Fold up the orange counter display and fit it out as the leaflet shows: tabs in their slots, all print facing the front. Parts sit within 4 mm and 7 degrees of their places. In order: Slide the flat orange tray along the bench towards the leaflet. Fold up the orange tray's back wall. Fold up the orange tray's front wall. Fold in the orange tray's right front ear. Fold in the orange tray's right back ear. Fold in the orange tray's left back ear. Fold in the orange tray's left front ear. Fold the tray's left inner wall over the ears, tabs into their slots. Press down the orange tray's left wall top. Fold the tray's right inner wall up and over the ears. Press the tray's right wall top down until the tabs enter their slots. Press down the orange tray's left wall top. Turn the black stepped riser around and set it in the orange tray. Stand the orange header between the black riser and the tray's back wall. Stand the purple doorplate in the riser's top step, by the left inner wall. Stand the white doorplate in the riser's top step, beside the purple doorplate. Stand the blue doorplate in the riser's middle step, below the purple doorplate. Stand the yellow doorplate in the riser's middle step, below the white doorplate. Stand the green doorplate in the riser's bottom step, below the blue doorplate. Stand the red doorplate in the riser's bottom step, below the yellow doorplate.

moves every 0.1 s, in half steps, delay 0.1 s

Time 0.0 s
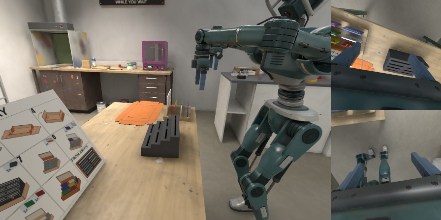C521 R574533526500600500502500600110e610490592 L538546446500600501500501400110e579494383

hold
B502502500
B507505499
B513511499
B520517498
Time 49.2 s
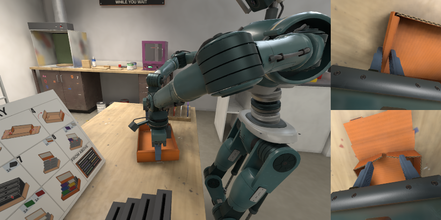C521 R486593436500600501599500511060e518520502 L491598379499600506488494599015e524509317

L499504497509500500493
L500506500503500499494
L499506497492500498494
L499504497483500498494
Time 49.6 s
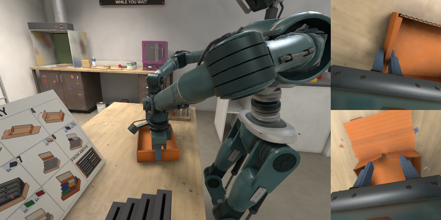C521 R486593436500600500599500511060e518520502 L491599379499600509488491599011e524509317

L499504497486500498500
L499506497
L499518497
L498528499
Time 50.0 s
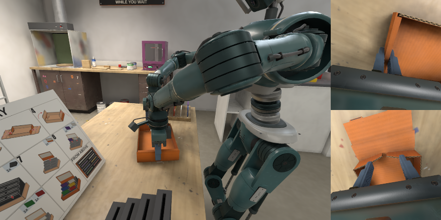C521 R486593436500600500599500511060e518520502 L492599378500600501488499599009e522509320

L499530497
hold
hold
L499530497500500500506
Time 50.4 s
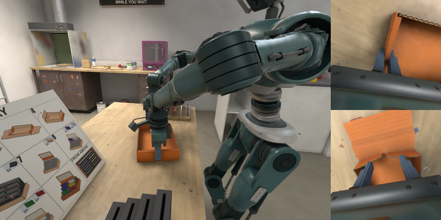C521 R486592436499600500599501511061e518520502 L492599378500600500488500599009e522509320

hold
hold
L501526498501500498506
L501516498
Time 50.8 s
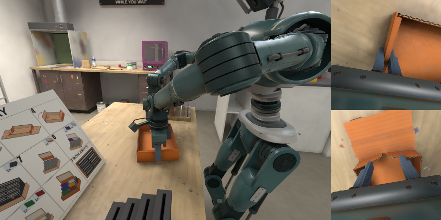C521 R486593436499600500599501511061e518520502 L491600378499600500488500599010e522509320

L501504498501500498512
L501494498
L498478499e502484496
L498466499e503476495
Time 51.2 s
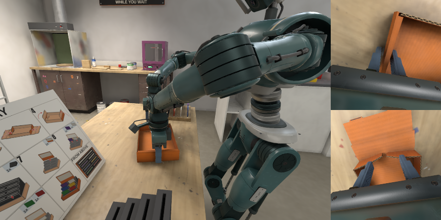C521 R486593436500600500599500511060e518520502 L492599378499600500488499599022e522508319

L498458499
L497456501
L497462505
L496478518
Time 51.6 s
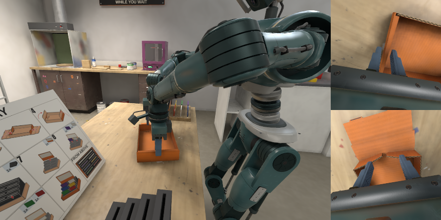C521 R486593436500600500599500511060e518519502 L492590378499600501488499599022e523504318

R500512500500498500496 L494498530
R498490504500490500500 L495516524
R496468509500478500500 L497526512
R496462518498446499496 L501526503
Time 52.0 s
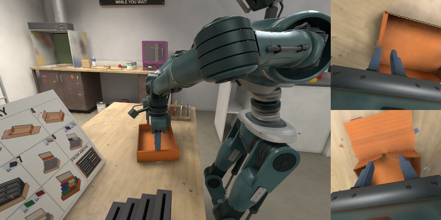C521 R486590437500600501598500518056e518517503 L491590383500600501488499599022e520505321

R497476525498414499500 L502524501
R495490533501398498496 L503526499
R493494537501394498500 L503522499
R493502552500394500496 L502506501
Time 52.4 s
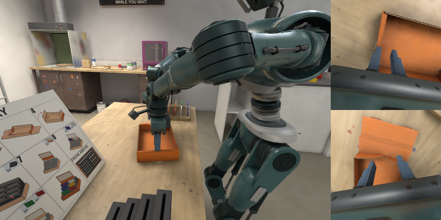C521 R485586442500600501572500569048e519514509 L491591383499600500488500599022e520505322

R492512567498396499500 L502494505501500498532
R491522578500400500496 L499498530e485494522
R492528576500410500500 L493512552
R494544557501444498496 L495534542
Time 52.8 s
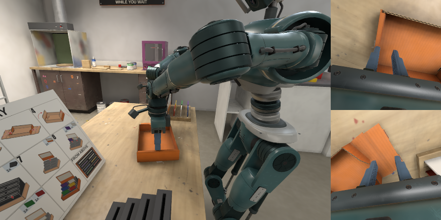C521 R484589456499600500507500600040e524514519 L490590387500600500488500599037e517505327

R495554533501476498500 L498548517
R498540513500494500496 L500536500
R498516504
R502502501500500500496
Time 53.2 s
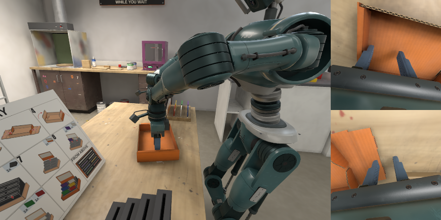C521 R483597463500600500489500599032e526517521 L490598391500600500488500599054e516509329

hold
R501500498500500500496
hold
R498502499500500500496 L501500498
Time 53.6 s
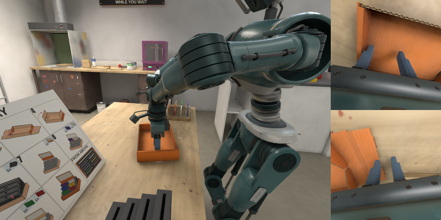C521 R483597463500600500489500599024e526517521 L490597391500600500488500599054e516509329

L503500499
R501500498500500500496
R501500498
R500500500500500500496
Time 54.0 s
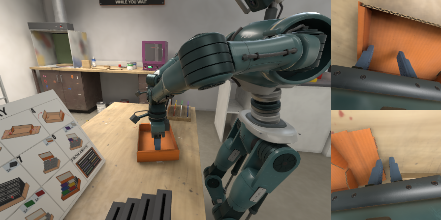C521 R483597463500600500489500599016e525517520 L490597391500600500488500599054e516509329

hold
R500500500500500500497
hold
R500500500500500500497
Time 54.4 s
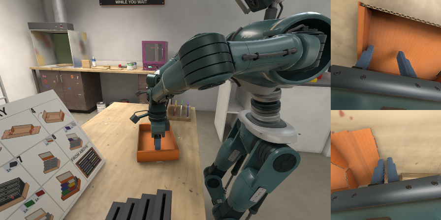C521 R483597463500600500489500599008e525517520 L490597391500600500488500599054e516509329

R500502500500500500492
R500510500 L500516500
R498522499 L501536503
R498528499 L501536503
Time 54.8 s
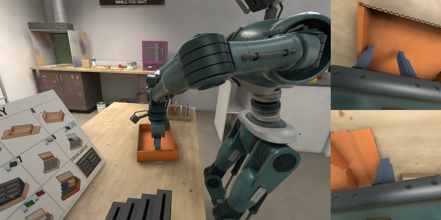C521 R483599463500600500489500599000e525518520 L490600391500600500488500599054e515511330

R498528499 L499518502
R500522496
R498510490
R499506484 L500516500501500498500
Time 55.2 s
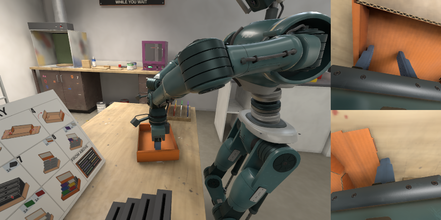C521 R483602462500600501489499599000e525520519 L490601391499600500488500599054e515511330

R499506479
R501498480
R502486483498498499500
R502474479
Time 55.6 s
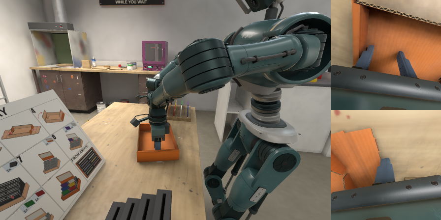C521 R483602461500600502490498599000e524519518 L490601391500600500488500599054e515511330

R501466474
R502466468
R502468463
R503476461
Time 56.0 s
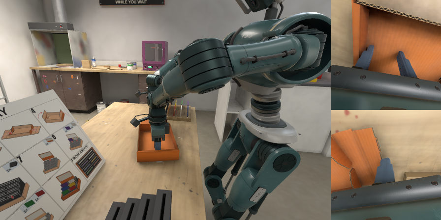C521 R483596458500600502489498599000e523516517 L490601391500600500488500599054e515511330

R503488466
R502492468
R501492470
R501486470
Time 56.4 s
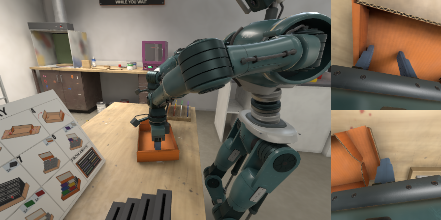C521 R484592453500600501489499599000e522516514 L490601391500600500488500599054e515511330

R501476470498500499510
R502474468498500499507
R501478465500500500512
R502482463e486486473
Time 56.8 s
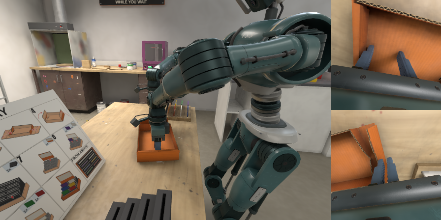C521 R485588447500600501489499599004e520514510 L490601391500600500488500599054e515511330

R502484463498500499520
R501488465
R501496470500500500512
R500504473
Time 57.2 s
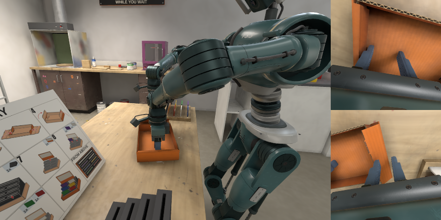C521 R485585440500600501489499599031e517512506 L490601391500600500488500599054e515511330

R499512479500500500509
R498520486
R498528490
R498534495
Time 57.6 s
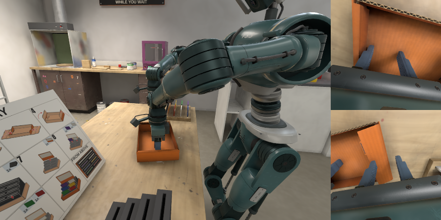C521 R486587436500600501489499599044e517514502 L490601391500600500488500599054e515511330

R499538497500500500497
R498538490
R500536478500500500497
R500532478
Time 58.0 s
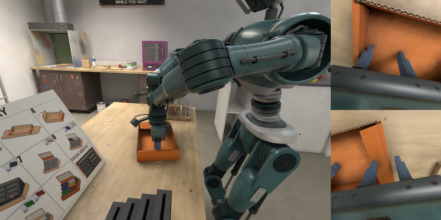C521 R486594434500600500489500599038e516518499 L490601391500600500488500599054e515511330

R499530493500500500496
R498528504
R501530503501500498492
R500522504501500498500
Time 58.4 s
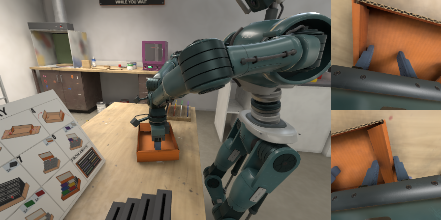C521 R486599433499600501489499599028e517520498 L490601391500600500488500599054e515511330

R501514498498500499490
R500508500494500499490
R500506496487498498490
R500504500486500498490
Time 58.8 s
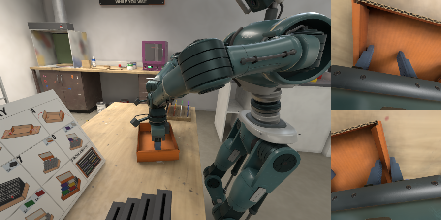C521 R486600434500600499489501599019e517521500 L490601391500600500488500599054e515511330

R500504500483500498491
R500504500486500498491
R500504500490500497492
R500504500503500499493
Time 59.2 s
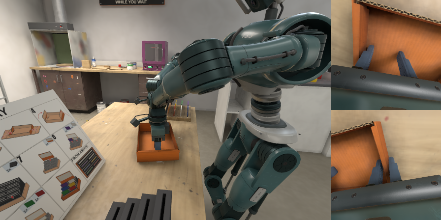C521 R486600435500600491489509599014e519522504 L490601391500600500488500599054e515511330

R500506500517500502493
R500504500517500502494
R501504498509500500495
R501514498501500498495
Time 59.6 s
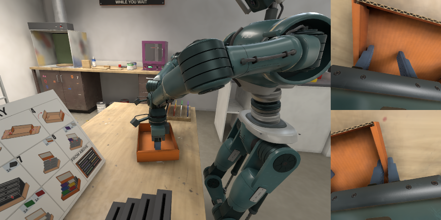C521 R486600435499600500489500599010e517521500 L490601391500600500488500599054e515511330

R501526498501500498495
R501530498
hold
hold
